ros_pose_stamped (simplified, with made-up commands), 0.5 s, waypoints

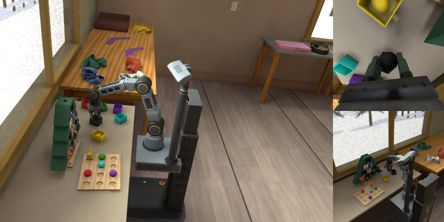R 486 -69 122, 0 1 -100, 92 39 0, 40. Base. Camera 221 1678 1261, -11 -85 -51, -99 5 13
pose: {position: {x: 0.4865, y: -0.0686, z: 0.1217}, orientation: {x: -0.554, y: -0.832, z: -0.003, w: 0.001}}
gripper: {position: 0.0399}
base: {forward: 0.0000, left: 0.0000, turn_left: 0.000}

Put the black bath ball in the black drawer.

pose: {position: {x: 0.4926, y: -0.1556, z: 0.1143}, orientation: {x: -0.554, y: -0.832, z: 0.002, w: 0.002}}
gripper: {position: 0.0377}
base: {forward: 0.0001, left: 0.0000, turn_left: 0.000}
